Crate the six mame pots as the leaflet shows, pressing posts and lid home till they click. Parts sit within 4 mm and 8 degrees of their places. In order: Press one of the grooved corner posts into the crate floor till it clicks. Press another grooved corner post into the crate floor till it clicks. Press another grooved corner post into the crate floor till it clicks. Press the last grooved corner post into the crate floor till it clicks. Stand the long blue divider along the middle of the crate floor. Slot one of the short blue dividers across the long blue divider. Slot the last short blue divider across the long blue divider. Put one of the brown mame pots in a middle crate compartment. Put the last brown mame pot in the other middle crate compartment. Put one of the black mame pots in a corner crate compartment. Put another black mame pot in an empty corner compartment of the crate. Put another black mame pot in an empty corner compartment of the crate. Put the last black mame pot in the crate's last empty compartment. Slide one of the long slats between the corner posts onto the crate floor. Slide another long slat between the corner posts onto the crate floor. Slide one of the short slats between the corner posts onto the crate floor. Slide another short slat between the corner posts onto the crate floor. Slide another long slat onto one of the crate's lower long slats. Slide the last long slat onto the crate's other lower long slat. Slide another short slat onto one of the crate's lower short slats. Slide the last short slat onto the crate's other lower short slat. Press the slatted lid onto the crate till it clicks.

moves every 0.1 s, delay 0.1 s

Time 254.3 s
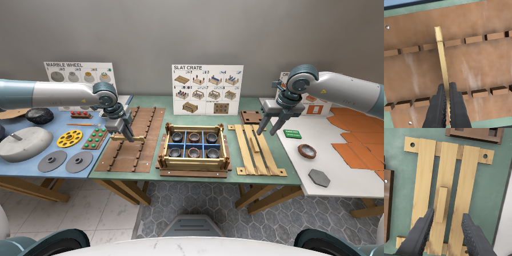C549 R584615341501600500600499497050e651550288 L424627342501600500505500600007e356536297 E500549

R493515498 L516438495500516501500
L521445494500520500500
R499502499 L523457492499523500500
L524467492499524500500
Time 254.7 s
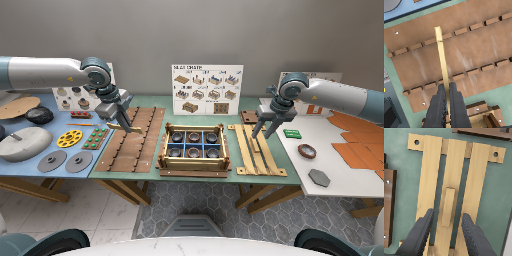C549 R581620341500600500600500497050e650552290 L429607341500600500523500597007e357526296 E500549

L523476492500524500500e514485511
L523482493500524500500
L524486492500524500500
L524490492500524500500
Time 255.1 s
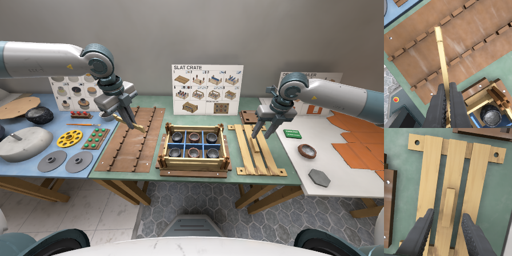C549 R581620341499600500600501497050e650552290 L437600339500600500548500588007e362521299 E500549

L524493492500524500500
L524496493500524499500
L524498493500524499500
L524499493500524499500e517497515
